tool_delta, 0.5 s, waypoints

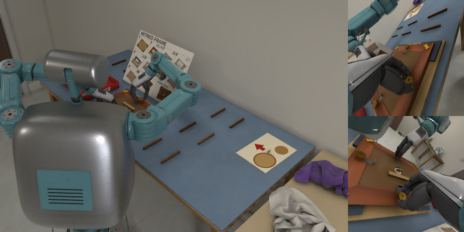R -166 919 1442, -1 100 0, -98 -1 -20, 26, tips 15 26 125, 24 67 126, 6 67 125. L -311 921 1306, -1 100 0, -98 -1 -21, 26, tips 16 -26 125, 24 -67 125, 7 -67 126. Base. Camera 973, 0 58 81, 100 0 0

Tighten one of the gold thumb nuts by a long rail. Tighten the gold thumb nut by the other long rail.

R500500503501500397479t500506500i500494500m500495501 L500500502500501396479t499494500i500505500m500506500 B500500500
